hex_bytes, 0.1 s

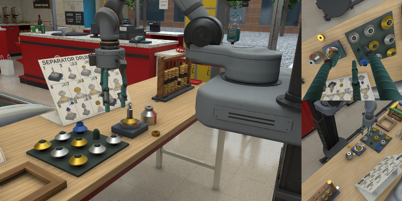R -133 313 915, 1 100 0, -24 0 -97, 64. Base. Camera 1263, 1 31 95, 100 -2 0

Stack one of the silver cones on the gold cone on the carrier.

83E86986B8027FA8CE761800800800
